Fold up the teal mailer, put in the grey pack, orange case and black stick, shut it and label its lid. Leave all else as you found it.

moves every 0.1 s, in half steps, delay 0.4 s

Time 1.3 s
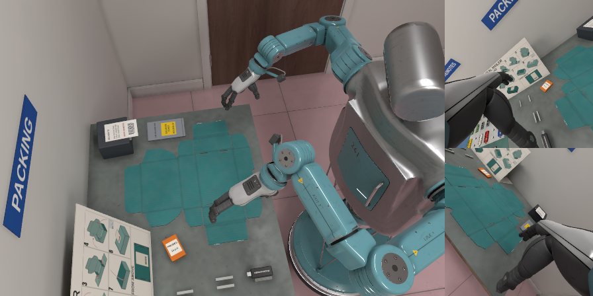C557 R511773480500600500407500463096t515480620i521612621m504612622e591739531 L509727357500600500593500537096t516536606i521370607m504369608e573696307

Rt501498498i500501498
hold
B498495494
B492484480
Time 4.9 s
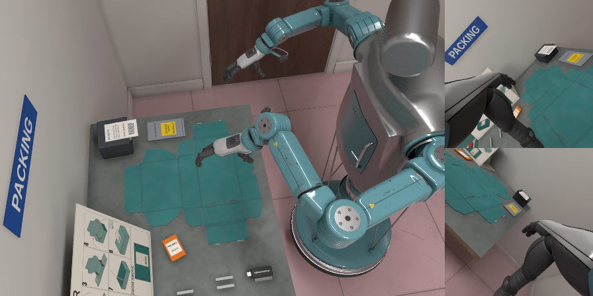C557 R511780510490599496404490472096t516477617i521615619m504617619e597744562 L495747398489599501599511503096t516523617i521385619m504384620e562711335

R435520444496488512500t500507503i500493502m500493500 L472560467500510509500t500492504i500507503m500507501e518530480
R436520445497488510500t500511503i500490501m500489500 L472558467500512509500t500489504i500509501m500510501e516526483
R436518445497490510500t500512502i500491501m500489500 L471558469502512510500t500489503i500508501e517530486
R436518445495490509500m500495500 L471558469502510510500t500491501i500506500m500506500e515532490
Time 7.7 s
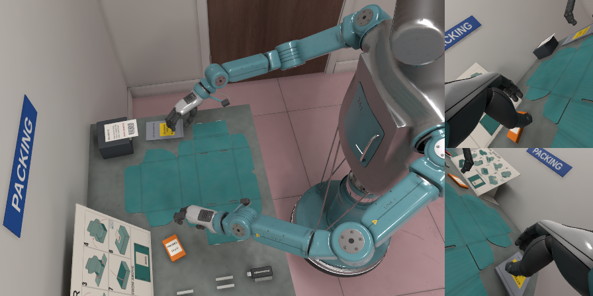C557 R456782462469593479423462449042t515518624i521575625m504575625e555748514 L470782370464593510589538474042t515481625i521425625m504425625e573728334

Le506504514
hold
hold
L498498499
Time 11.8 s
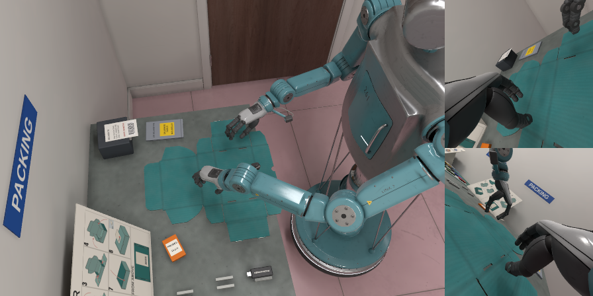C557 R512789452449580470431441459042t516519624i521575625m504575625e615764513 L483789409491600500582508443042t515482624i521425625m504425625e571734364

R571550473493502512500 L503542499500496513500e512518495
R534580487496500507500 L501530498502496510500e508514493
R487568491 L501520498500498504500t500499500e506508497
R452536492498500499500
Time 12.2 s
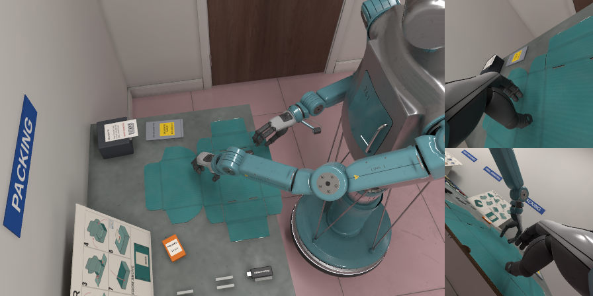C557 R534789444438571466438429466041t516519624i521575625m504575625e639761506 L481797418490599496579505438042t515482624i521425625m504425625e567731376

R450512491
R468504496 Lt501496501
R485502499
Lt501495501
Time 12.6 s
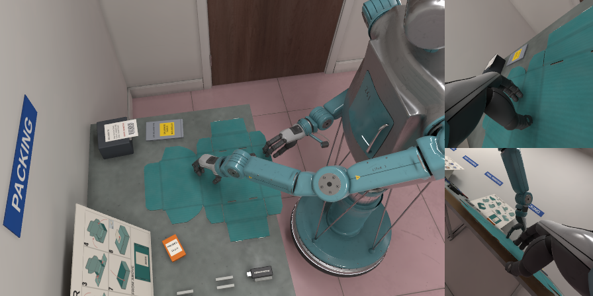C557 R535801441435568465441426467041t516519624i521575625m504575625e635762503 L481798419486599495579508440044t514484624i521425625m504425625e567731375

Lt501495500
hold
Lt501495500
Lt501494500
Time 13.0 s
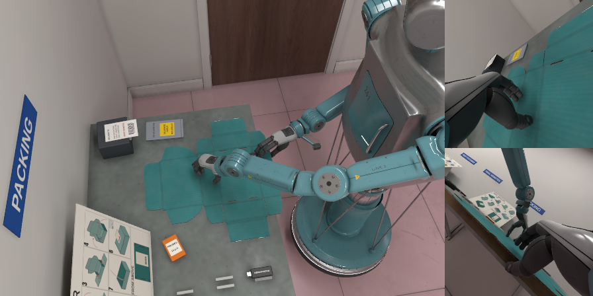C557 R531802441436568465440427467041t516519624i521575625m504575625e632764503 L481798419487599495579508440044t515483625i521425625m504425625e567731375

R496500500 Lt502494500
R494502499
hold
Lt502493499
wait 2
R494466499503500495500 Lt502493499
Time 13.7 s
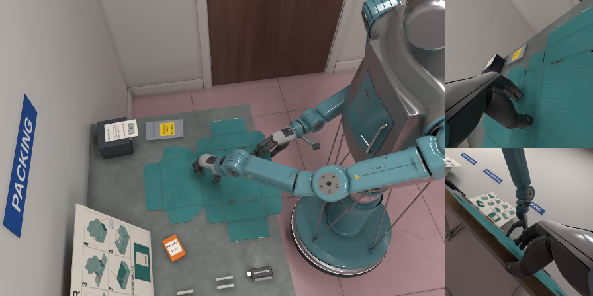C557 R530802440436568465440427467041t516519624i521575625m504575625e632764503 L481798418487599495579507440043t515483624i521425625m504425625e567731375

R488432498506500489500
R483416498506500489500t499500500 Lt502492500
R480418499505500491500
R474420497504500493500
R468422496503500495500e477508472
R460424494503500495500t499502500e459510471 Lt502492500
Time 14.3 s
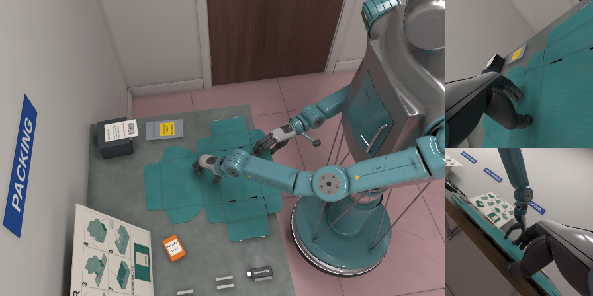C557 R529793440439572466437430465042t516518624i521575625m504575625e634763501 L481798418487599495579507440043t515482624i521425625m504425625e567731375

R452428492504500493500e436512484
R446434491504500493500e414512499
R449446493503500495500t500503500e413510514
R485488499501500498500t500504500e463502535
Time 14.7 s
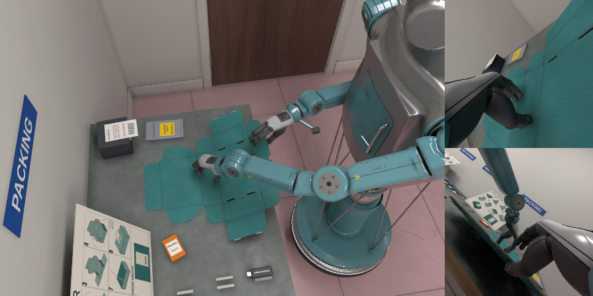C557 R524776439443576468434435464043t515517624i521575625m504575625e629765496 L481798418487599495579508440042t515482624i521425625m504425625e567731375

R527532505498500504500e521496550
R545558508497500505500e551492553 Lt502492499
R544566508497500505500e556490535
R536574506497500505500t500502499 Lt503492499
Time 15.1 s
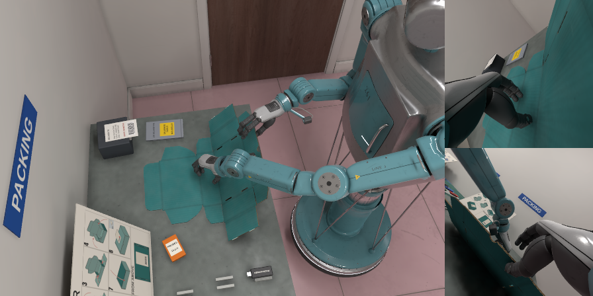C557 R515764438446579470431438462042t515518625i521575625m504575625e614767498 L481798418487599495579507440042t515482625i521425625m504425625e567731375

R529576504497500505500
R520558504
R512536502499500502500
R502518501t500498500
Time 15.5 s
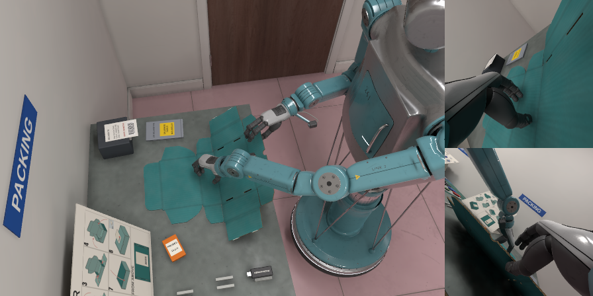C557 R525777440442576469434435464040t515520625i521575625m504575625e626765506 L481798418487599495579507440042t515482624i521425625m504425625e567731375

R498508499
hold
R497502501
hold
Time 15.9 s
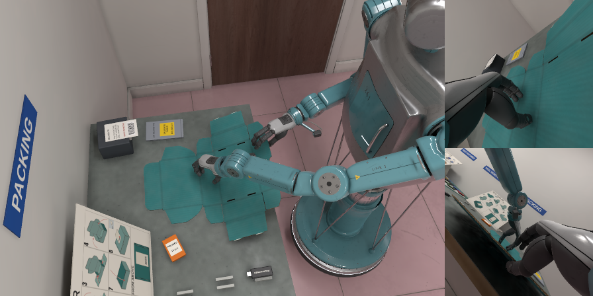C557 R528785440441574468435433464039t515521624i521575625m504575625e631764505 L481798418487599495579507440042t515482624i521425625m504425625e567731375

hold
R496502500
hold
hold
hold
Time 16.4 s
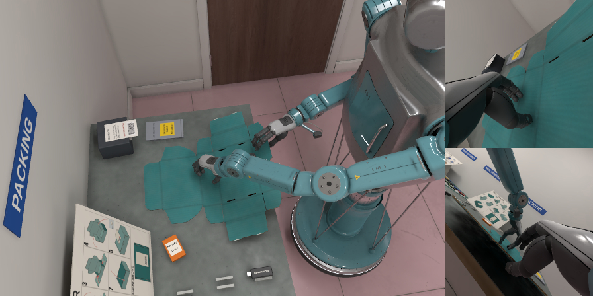C557 R528786440441574468435433464041t515519624i521575625m504575625e631764505 L481798418487599495579507440042t515482624i521425625m504425625e567731375

L499484497501506494500
L503450495501516485500
R497500501 L517442493503528486500t500500501
Rt500500501 L543466491501536489500t498506501
L554484488499540493500
R500504500 L556488489499540497500t499504500
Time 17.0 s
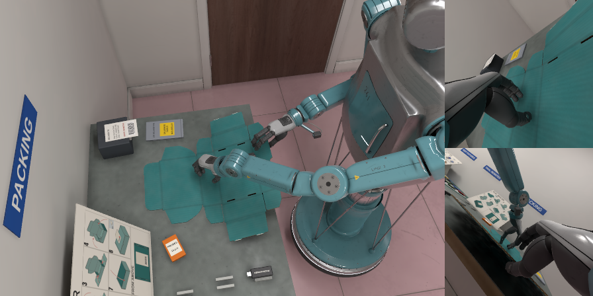C557 R527786440441574468435433464041t515519624i521575625m504575625e631764505 L482794418492600495576503436035t517475624i521425625m504425625e566729374

R504516502499500502500 L556488489500540500500
R508530502497500505500 L558488490501540498500
R509536500496500507500 L556488489501540498500t500501500
R509536500497500505500 L553494490501538498500
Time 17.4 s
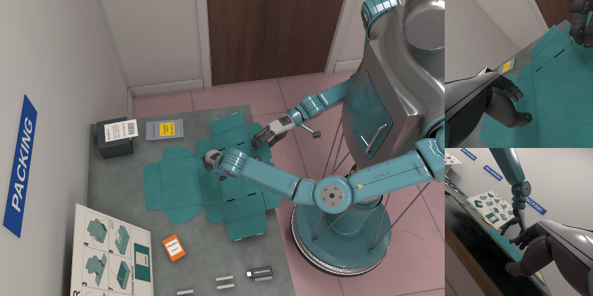C557 R528786440441574468435433464042t515518625i521575625m504575625e631764505 L492788416496600496556499417040t515480625i521425625m504425625e568730363

R506524501 L545520492500532500500
L535546494500524500500
L520560497501514498500
L507558499
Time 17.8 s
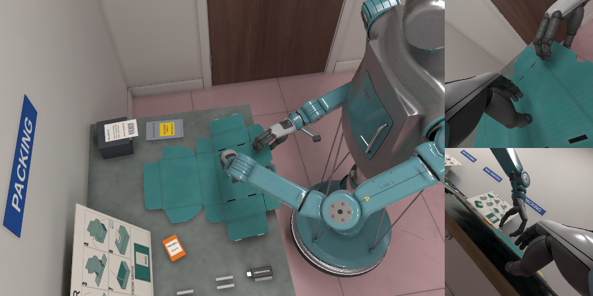C557 R529793440438571466438430466041t515519625i521575625m504575625e633763503 L504786414495600498530500405042t515481625i521425625m504425625e571732355

L502544501
L500530500
Rt500502499 L501524498
hold
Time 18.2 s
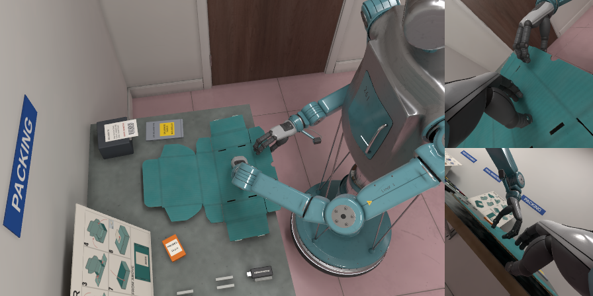C557 R530794441438571466438430466042t515518625i521575625m504575625e634763503 L509796413495600499518500402042t515482625i521425625m504425625e574736356

Rt501505499
Rt501506499 Lt499499500i501498501
R496496498501500498500t501507499
R487490500508498486500 Lt499498500
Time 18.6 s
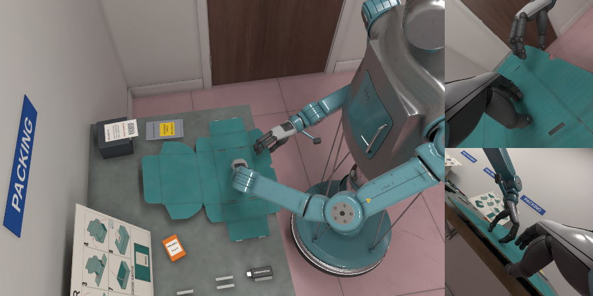C557 R530794441438571466438429466046t515515625i521575625m504575625e634763502 L508799414495600499518500402042t516482625i521426625m504425625e574736358

R474480497514496474500t500507499
R458468493517498468500 L502516496i500497500
R447460489517500468500t499508500e397512519
R434468487515500472500e378506512
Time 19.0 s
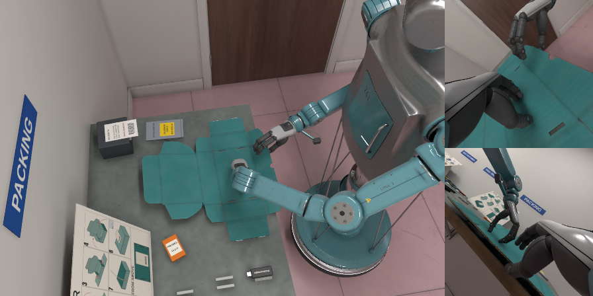C557 R528793440443576468434434463044t516516624i521575625m504575625e632764504 L508799414495600500519501402042t516482625i521426625m504425625e574736358

R428482486514500474500t500510499 L502516496498500499500
R425502487512500477500t501512499
R431518488509500482500 Li501499501
R456516492506500489500t500511499
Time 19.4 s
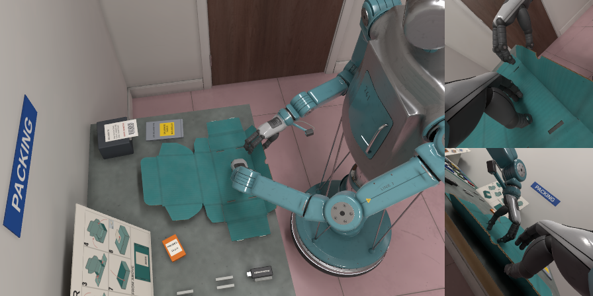C557 R520788439458588476424452457046t515514625i521575625m504575625e612766508 L508799414495600499519500402042t515481624i521424625m504425625e574736358

R487504500t500510499
R524482515496498503500 Li501499500
R547456530489498503500t499504499i500502500m500503500
R532440551487498491500t499501499
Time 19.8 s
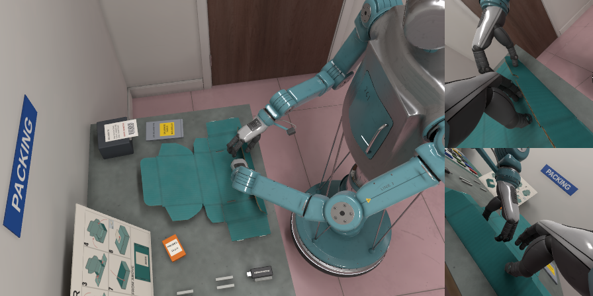C557 R508789437471594483418466454041t516519624i521575625m504575625e595764504 L508799414495600500519501402042t515481624i521424626m504425625e574736358

R498434563485498476500t499499500i500501500m500501500
R474450561485504469500t499494500i500502500m500502500 Li501500501
R466470554486510467500t500493501i500501500m500501500 Lt499500500
R465488549486516467500t500491501i500503500m500503500
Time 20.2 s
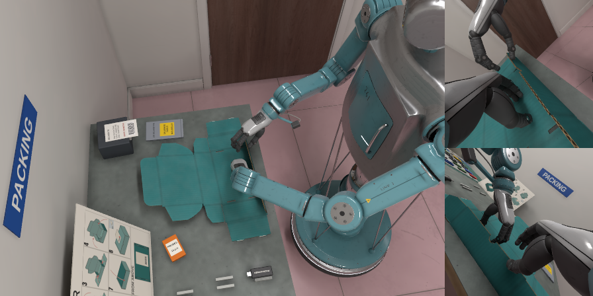C557 R514780442472593477418464455038t516524624i521577625m504577625e599764512 L508799414495600499519501402042t515481624i521424625m504425625e574736358

R461496547485518469500t500495500i500501500m500501500 Lt499500499
R458502544487520470500t500495500i500503500m500503500
R458502541487520470500m500501500
R456504535487522473500t500497500i500503500m500503500
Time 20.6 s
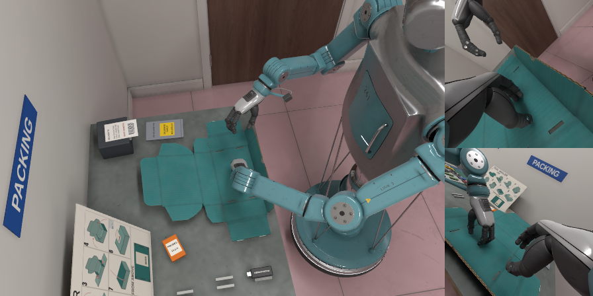C557 R509773454492594468409479463046t515517624i521578625m504579625e589759519 L508799414495600500519501402042t515481624i521425626m504425625e574737358

R452508531489524474500m500502500 Lt500500501i500499500
R445512523488526475500t500497500i500503500m500503500
R438514514489528478500 Lt501500501
R432518504491530479500t500497500i500503500m500503500
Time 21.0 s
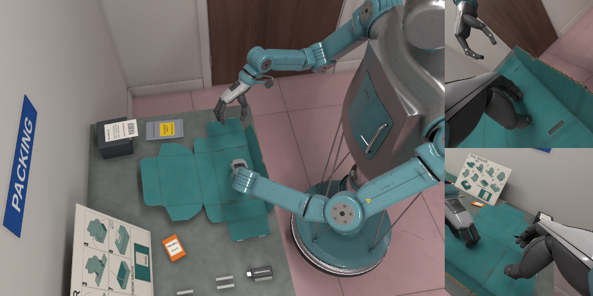C557 R500773463508590457402499481055t515512624i521582625m504582625e581757518 L508799414494600501519502402042t515481624i522425626m504425625e574737358

R428522498493532483500m500502500
R428524495495534484500t500497500i500502500m500503500 Lt501501500
R426524494495534484500i500502500
R424522493492534485500t500497500i500503500m500502500
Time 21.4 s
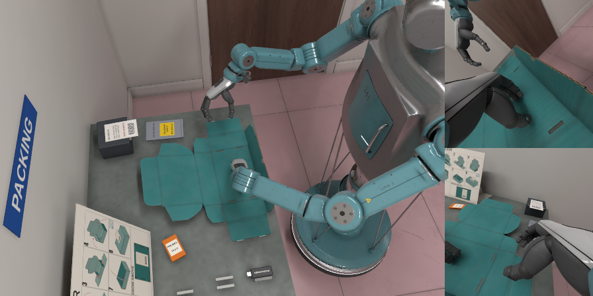C557 R488775465513585449401514498060t515510624i521584625m504584625e572753512 L508799414495600500519501402041t514481624i521425626m504425625e574737358

R425522492492534485500m500502500e445452463
R427524492495534484500t500497500i500502500m500502500e440442463 Lt502501500
R429526493496536486500i500502500m500502500e440434459
R437534487496538500500t501498500i500502500m500502500
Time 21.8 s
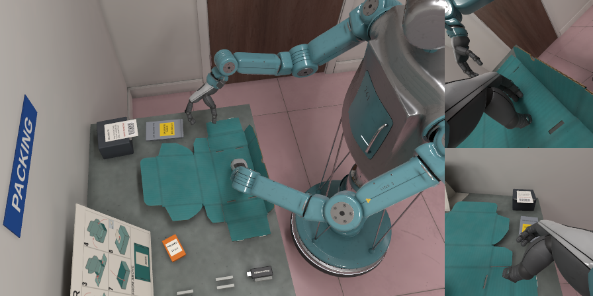C557 R473780463510581442406527521065t515507624i521587625m504587625e561747502 L508799414495600500518501402041t514481624i521425625m504425625e574737358

R448542479495540513500 Lt502501501
R472542476498528517500t500499500 Li499500500
R491532479500514513500 Lt502502501
R499520488
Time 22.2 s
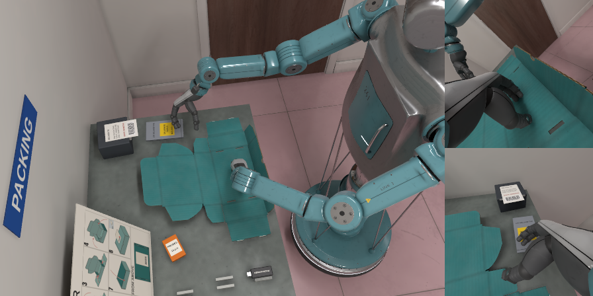C557 R458785461501577436417536542070t515504624i521590625m504590625e550734494 L508799414495600500518501402042t515481624i521425625m504425625e574736358

hold
R498502499502500501500 L503516495
Lt503502500
hold
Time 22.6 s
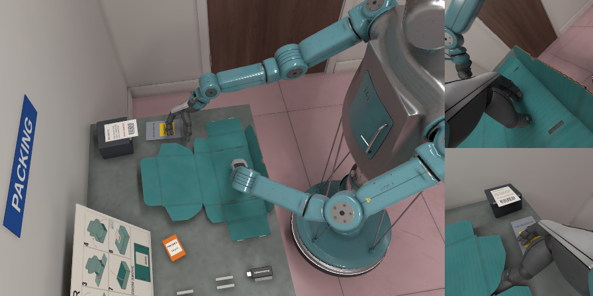C557 R454792456486576436420530553072t515503624i521590625m504590625e551736489 L508799414495600499518500402041t514481625i521425625m504425625e574736358

hold
Lt503502500
R500500500
R502500501 Li501500500
Lt504502501
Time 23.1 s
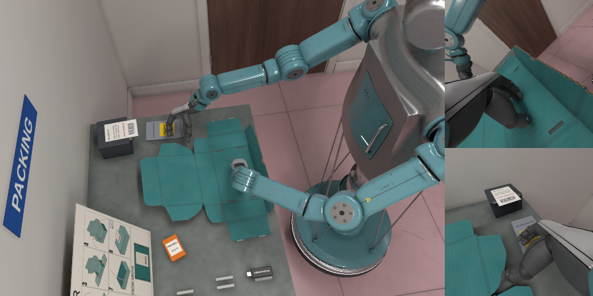C557 R454792456486576437420529553072t515503624i521590625m504590625e551736489 L508799414495600500518501402042t514481624i521425625m504425625e574736358

hold
hold
hold
R500502475500500504500
R501500451499500506500
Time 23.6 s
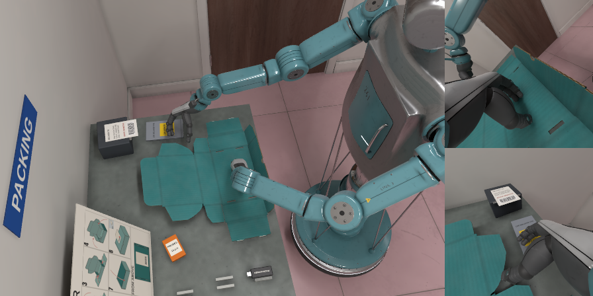C557 R455792457486576437420529553072t515503624i521590625m504590625e552736490 L508799414495600499518500402042t515481624i522425625m504425625e574736358

R502500437498500508500 Lt503502500i500500501
R502500442499500511500
R502502458500500509500
R503498474498498504500 Lt502501500i499500500
R508486486493486492500 Lt501501500
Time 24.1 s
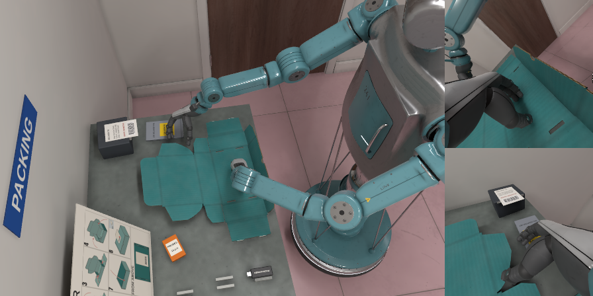C557 R455792450484575436419527553072t515503624i521590625m504590625e553737485 L508799414495600499518500402042t515481625i522425625m504425625e573736358

R515474492487472482500
R521466495482466488500i501495501
R526468494478468499500i501493502 Lt500499501
R529472493477474508500 Li501498501
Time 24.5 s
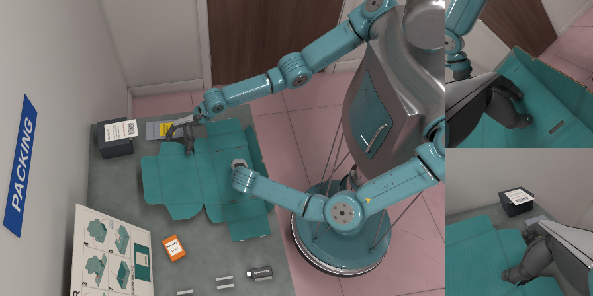C557 R456791443481574435418525551074t515503624i521594625m504590625e553737483 L508799414495600500518501402043t516483624i521426625m504425625e574736358

R531474494478478515500i501494501 Lt500498501
R532478492477480517500i501495500 Lt499498500
R532480490477480517500 Li501497501
R537484490478478515500e527526526 Lt498497499i502497500
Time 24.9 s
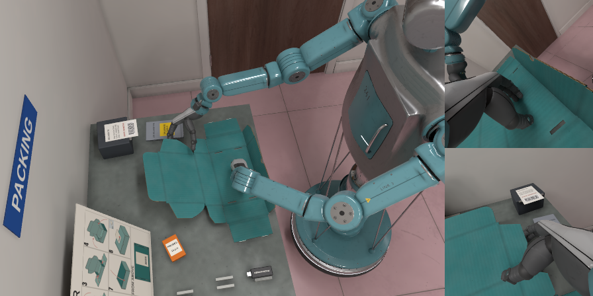C557 R461784442500565424411534529073t515503624i521593625m504590625e554740489 L508799414495600499519500402043t517484625i520426625m504425625e574736358

R542484489477476513500e523522533 L504516497499500502500
R550482488477474513500i500497501e523520537 L505516498497500510500i502497500e511506483
R554484488479474514500e525518538 L508516498498502521500t497496500
R563492502482476513500e535522537 L509516496497502528500i501497501
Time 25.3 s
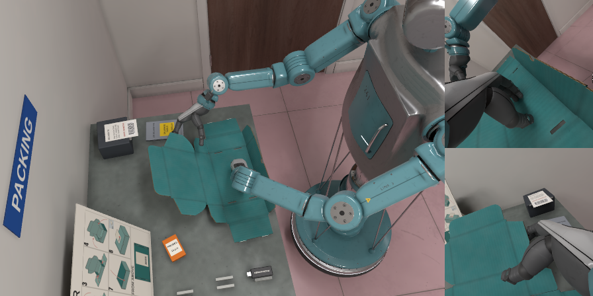C557 R467779440504552415404526512072t515503624i521590625m504590625e561747494 L508799414495600499519500402043t517483625i520426626m504425625e574736358

R567504518485480510500 L509518496497502528500i500497501
R566520524488484509500 L508518498497502528500t497498500
R561536521488486509500t500501500i499500500 L508518498497500528500
R550552518490488506500i499499499m500499500 L506518497497500528500
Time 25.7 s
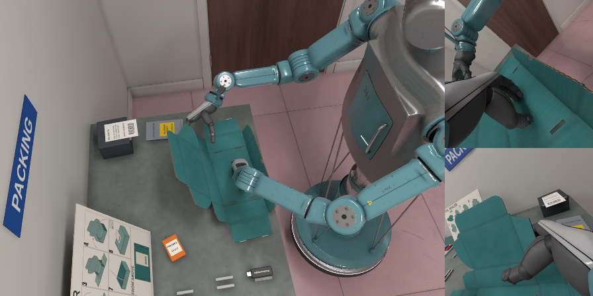C557 R480775439516539409402515489072t515503624i522590626m504590625e567751502 L508798414481598498518501402042t516481624i522425625m504425625e577738352

R543562514493492501500t500503500i499502499m500499500 L505518496496500525500t501501500
R537558511t500508500i500498500m500497500 L502518496496500516500i500496501
R533548506500498496500t501519500i500491501m499492500
R519532503t501526497i500484500m499488499 Lt502502500
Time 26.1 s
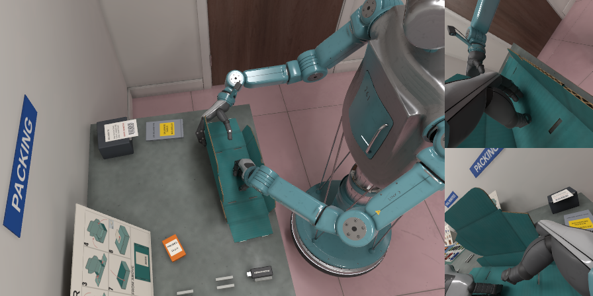C557 R492779443522533408402508479073t515503624i521590626m504592625e576757505 L509798414464593498517504402040t513480624i521426625m504425625e584742347

R504518502t501515499i500491500m498491500 Li501495501
R476510498507496499500t499487500i500503499m498493500 Lt503502500
R451506499514492503500t499483501i500503499m498491500 L496516495496498495500i501494501
R436510502517494502500i500504499 L496516495496498486500t503502500
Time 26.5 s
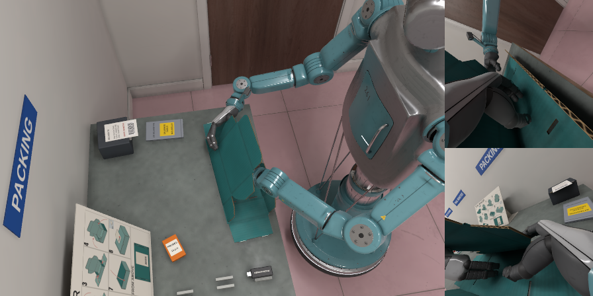C557 R499788445524530408403507477057t516517625i521584626m506593625e580759505 L510798414454589498516506401040t513480624i521426625m504425625e586743345

R435512506516500504500t500497500i500499500m498492500 L494516494497498476500t503502500i501494501
R450516521523504508500 L493516496498498470500t503502500i501494501
R463518535532506513500t500502500i500497500m499499500 L493516496498498470500i501494501
R468520542535506514500t500505500i500497500m501500500 L493516496498498470500t503502501
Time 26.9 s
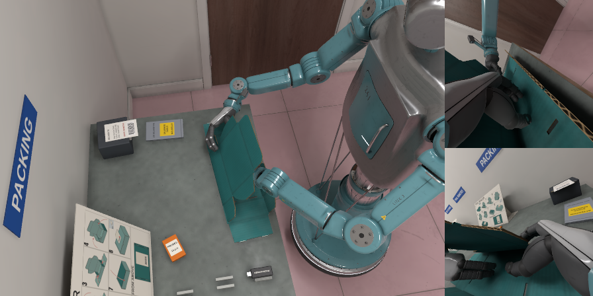C557 R491790445527537411404506474057t515512624i521583625m505584625e570753503 L509798414457590498516505401041t514481624i521426625m504425625e585743346

R472518539533506515500t500501500i500499500m501500500 L495516497498498470500i501494501
R478514529524504511500i500499500 L495516497498498470500
R487510516515504506500t500499500 L497516496499498472500i500494501
R494504506 L501516498499498481500
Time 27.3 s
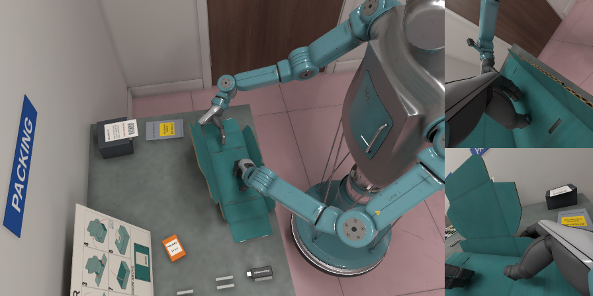C557 R483794451520556420403503477053t515513624i521581625m504581625e564749504 L509798414476597499517503402041t515481624i521426625m504425625e579739351

R499502502502500501500
Li500494500
Lt503502500
R502500501
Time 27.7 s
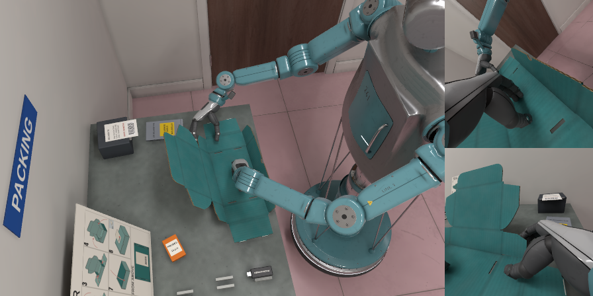C557 R479797456515567427402500480052t515513624i521581625m504580625e564749506 L508799413493600500518501402041t515481624i521425626m504425625e573736357

R518492505502500501500 L504520497
R539484507505500503500 L504524497
R553482503507504504500
R555486495507508504500 Lt503502501
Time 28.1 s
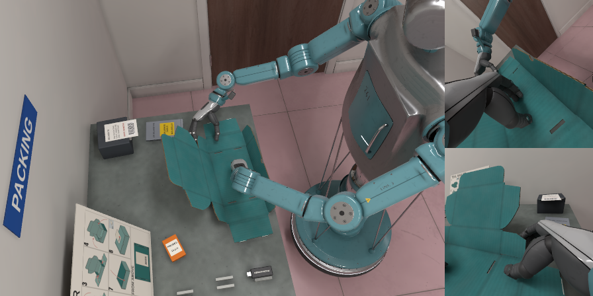C557 R480797456515567427402500480052t515513624i521581625m504580625e564749506 L508799414495600500518501402042t515481624i521424625m504425625e573736357

R553490481508510502500i500497500
R549494467509512505500 Li500494501
R538496455510516507500i500496500
R527496446513520509500 Lt503501501
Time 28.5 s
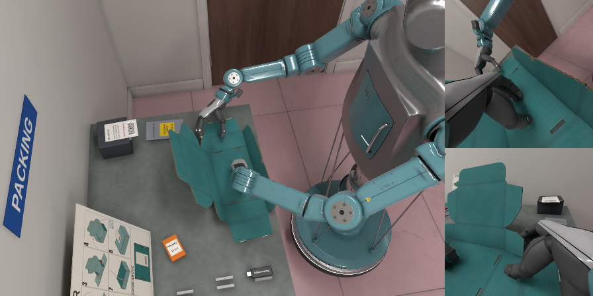C557 R488794457512570430402498482053t515513624i521582625m504580625e577756513 L508799414494600500518501402042t515482624i521425625m504425625e573735358

R514498444517524511500e536524449
R503502443517526514500e528518440
R492508443517526514500e519514426 Li500495501
R485510447517524511500i500499501e516508415
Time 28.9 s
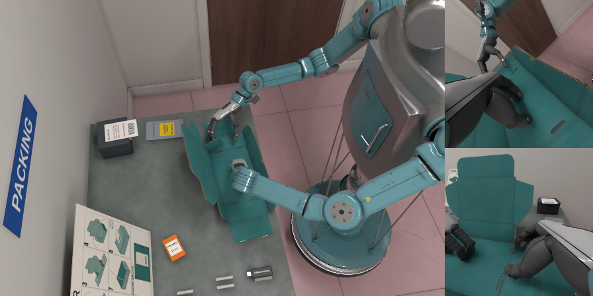C557 R497792450501576434400495493052t515513624i521580625m504580625e589761510 L508799414494600499518500402042t515482624i521425625m504425625e573735358

R488508467512516507500i500500501e510504439 Lt502501500
R495504493504504502500
R505498530494488494500
R510488558489474492500i501501499
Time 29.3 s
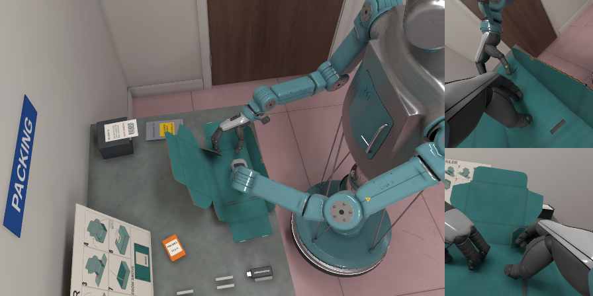C557 R497793439482582446402485510051t515513624i521579625m504580625e594764495 L508799414494600499518500402042t515482625i521425625m504425625e573735358

R507478558494466494500
R503470545503464499500
R499468531510464503500i500501500 Li500494501
R497470523515466506500
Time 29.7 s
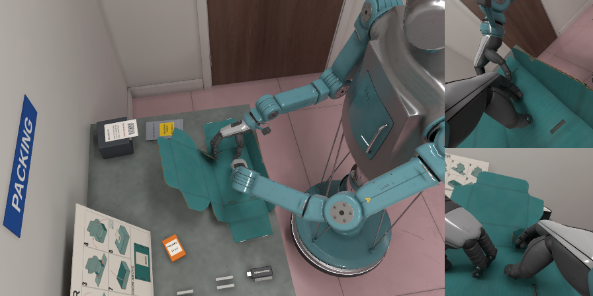C557 R498793440483582446401486509051t515513624i521579626m504580625e592764503 L508799414494600500518501402042t515482624i521425625m504425625e573736358

R498470517516466509500
R499472515515466510500
R505474516515466510500
R514478517515466510500
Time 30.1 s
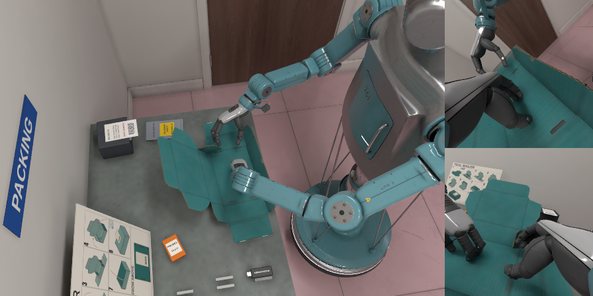C557 R499786449498585447403485480051t515513624i522580625m504580625e583757519 L508799414494600500518501402042t515482624i521425625m504425625e573736358

R525484518514466512500 Lt502500500
R535488519510466515500
R547494518509466516500
R556498519508468515500
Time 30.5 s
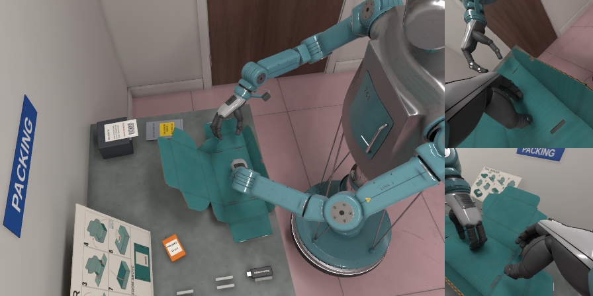C557 R500781452502590456411481458052t515513624i522580625m504580625e577750528 L508799414494600500518501402042t515482624i521425625m504425625e573736358

R559502518507468517500
R555512516508468515500 Li500494501
R531550505504478509500
R507584495501490503500 Lt502499501
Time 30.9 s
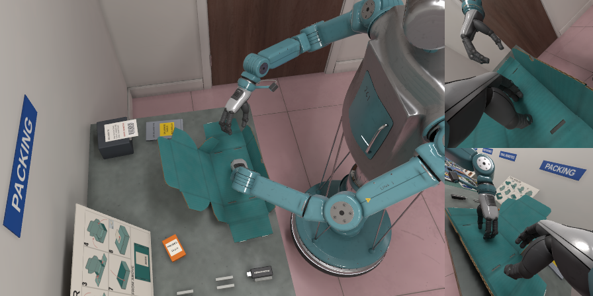C557 R509778456501593464427476436052t515513624i522580625m504580625e580745537 L508799414494600500518501402042t515482624i521425625m504425625e573736358

R496578491
R490548493
R473512495 L504526497
R453488495502498501500
